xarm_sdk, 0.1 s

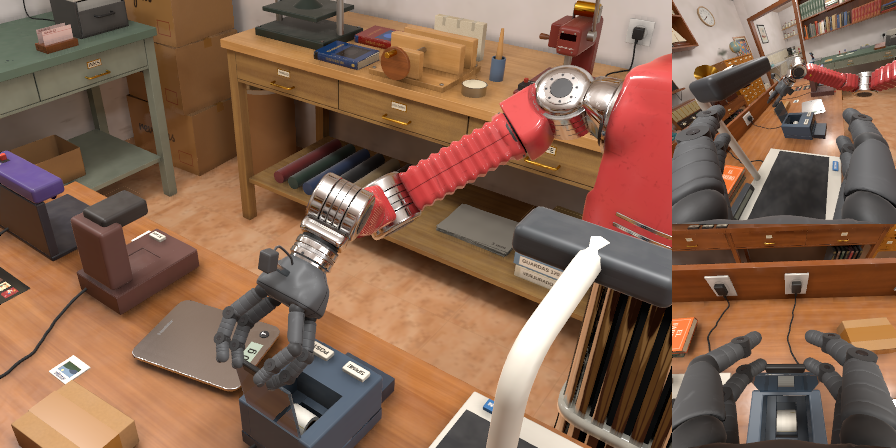R 705 -351 232, 78 0 -62, 0 -100 0, 48, tips 18 -32 146, 18 32 147, -18 31 146, -18 -29 146. L 418 66 395, 40 -91 -12, -88 -35 -31, 126, tips 18 74 147, 18 -74 147, -18 -74 147, -18 74 147. Camera 1110 111 835, -66 -52 -54, -62 78 -1
right.set_servo_cartesian([705.0, -351.5, 231.7, -179.8, -51.6, -0.4])
right.set_gripper_position(322)
right.move_thumb(18.4, -32.3, 146.4)
right.move_index(18.4, 31.5, 146.6)
right.move_middle(-18.4, 31.3, 146.1)
right.move_ring(-18.4, -29.3, 146.4)
left.set_servo_cartesian([418.1, 65.8, 395.3, -111.1, -70.6, -136.0])
left.set_gripper_position(850)
left.move_thumb(18.4, 74.0, 146.6)
left.move_index(18.4, -74.1, 146.5)
left.move_middle(-18.4, -74.1, 146.5)
left.move_ring(-18.4, 74.1, 146.5)

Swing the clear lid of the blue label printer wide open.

right.set_servo_cartesian([704.8, -352.2, 232.8, -179.9, -49.7, -0.3])
right.set_gripper_position(454)
right.move_thumb(18.4, -43.3, 146.4)
right.move_index(18.4, 43.0, 146.6)
right.move_middle(-18.4, 28.3, 143.6)
right.move_ring(-18.4, -24.4, 142.9)
left.set_servo_cartesian([418.0, 65.8, 395.3, -111.0, -70.5, -136.1])
